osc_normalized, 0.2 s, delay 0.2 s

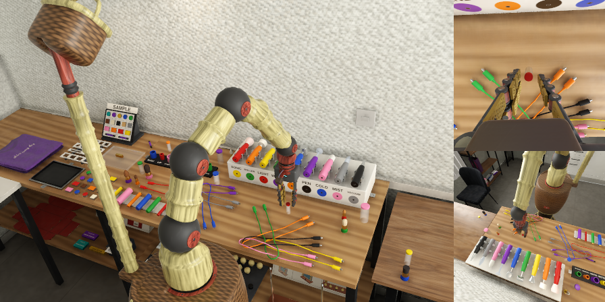R 597 -119 73, -1 0 -100, 2 -100 0, 34. Base. Camera -702 -671 1319, 70 44 -57, 46 -88 -11

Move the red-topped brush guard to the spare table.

[0.001, -0.002, -0.019, 0.000, 0.000, 0.000, 0.48, 0.000, 0.000, 0.000]
